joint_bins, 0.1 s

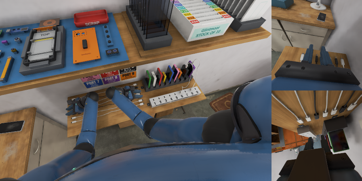R joints -31 18 72 -52 -111 -68, 493 -162 91, 6 -82 -57, 100 2 8, 29. L joints -10 12 75 -59 -96 -83, 503 336 77, 2 86 -50, 100 -2 0, 27. Torso joints 819. Base. Camera 96 -18 839, 50 -14 -86, -27 -96 0

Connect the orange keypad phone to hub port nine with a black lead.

128 134 110 131 134 135 78 127 131 118 129 130 135 73 128 128 128 128
